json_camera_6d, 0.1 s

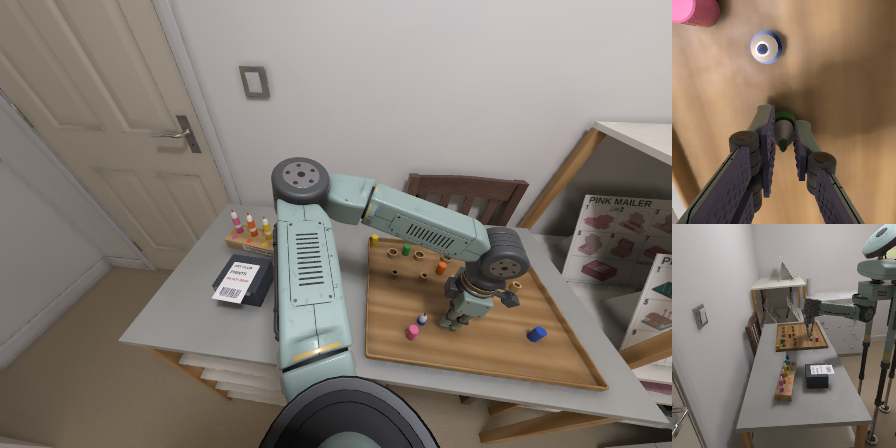R 284 232 553, 0 74 67, 29 -64 71, 14. Base. Camera 581, 0 -74 -67
{"arm": {"position": [0.284, 0.232, 0.553], "rotation": [-0.958, -0.193, 0.210, 0.286, -0.644, 0.709], "gripper": 0.014}, "base": [0.000, 0.000, 0.000]}

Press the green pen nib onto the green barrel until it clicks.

{"arm": {"position": [0.280, 0.215, 0.541], "rotation": [-0.958, -0.193, 0.210, 0.285, -0.644, 0.710], "gripper": 0.008}, "base": [0.000, 0.000, 0.000]}
